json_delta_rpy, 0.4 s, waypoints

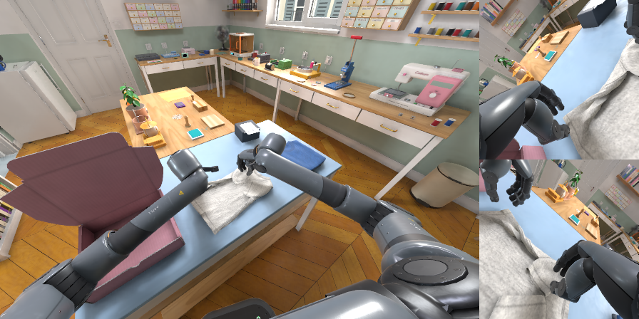R 593 -167 59, 0 1 -100, 90 43 1, 18, tips 17 30 123, 25 64 124, 6 65 124, -14 67 121. L 580 62 69, -2 11 -99, -100 -6 1, 29, tips 17 -24 123, 26 -69 124, 6 -69 124, -15 -70 121. Base. Head -14 43. Camera 131 -20 579, 71 -18 -68, -25 -97 0

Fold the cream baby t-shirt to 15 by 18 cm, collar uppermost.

{"right": {"position": {"x": 0.4, "y": 1.9, "z": -0.9}, "rotation": {"roll": -0.1, "pitch": 0.0, "yaw": 0.0}, "grip": 0.24, "thumb": {"thumb_x": -1.0, "thumb_y": -3.0, "thumb_z": 1.0}, "index": {"index_x": 0.0, "index_y": 3.0, "index_z": 1.0}, "middle": {"middle_x": 0.0, "middle_y": 1.0, "middle_z": 1.0}, "ring": {"ring_x": -0.4, "ring_y": -0.1, "ring_z": 0.0}}, "left": {"position": {"x": 2.1, "y": 0.1, "z": -0.6}, "rotation": {"roll": 0.1, "pitch": -0.2, "yaw": -0.1}, "thumb": {"thumb_x": 0.0, "thumb_y": -0.7, "thumb_z": 0.1}, "index": {"index_x": -0.2, "index_y": -0.2, "index_z": -0.1}, "middle": {"middle_x": 0.0, "middle_y": 1.0, "middle_z": 0.1}, "ring": {"ring_x": -0.4, "ring_y": 0.6, "ring_z": 0.1}}, "head": {"pan": 0.2, "tilt": 0.0}}
